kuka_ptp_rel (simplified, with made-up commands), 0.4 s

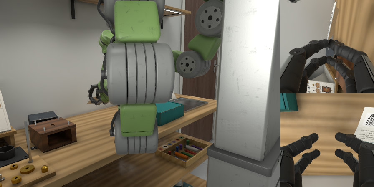R joints -5 27 60 26 76 -165 -10, 596 -154 186, -10 0 -99, 0 100 0, 30, tips 18 -23 146, 18 23 146, -18 23 146, -18 -23 146. L joints -40 -35 57 89 -26 -66 62, 543 -6 180, 93 -4 -37, -37 2 -93, 0, tips 19 6 145, 18 -4 146, -18 -6 145, -18 4 146. Torso joints 713. Base. Camera -225 503 377, 67 -71 -20, -73 -69 -1

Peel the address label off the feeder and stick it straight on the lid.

R: GRIP(30.0)
L: PTP_REL {A1 -13.99, A2 4.67, A3 -1.68, A4 -3.59, A5 -7.62, A6 -13.69, A7 16.85}
